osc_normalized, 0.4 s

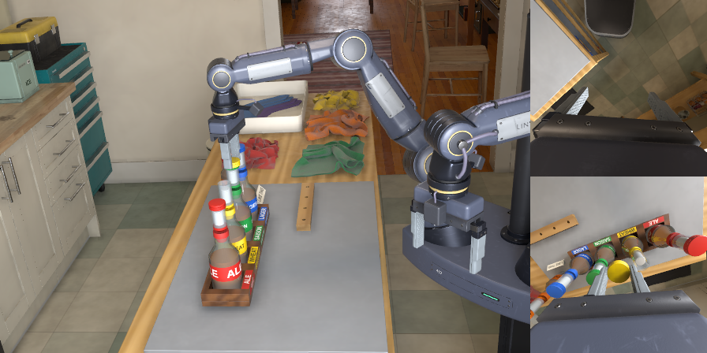R 412 -542 1165, -1 0 -100, 87 50 -1, 39. L 429 120 1189, 0 0 -100, 0 100 0, 110. Base. Camera 1246 708 1829, -54 -72 -43, -77 63 -9

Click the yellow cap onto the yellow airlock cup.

[0.241, 0.117, -0.097, 0.000, 0.000, 0.000, 0.58, 0.000, 0.000, 0.000, 0.000, 0.000, 0.000, -1.00, 0.000, 0.000, 0.000]
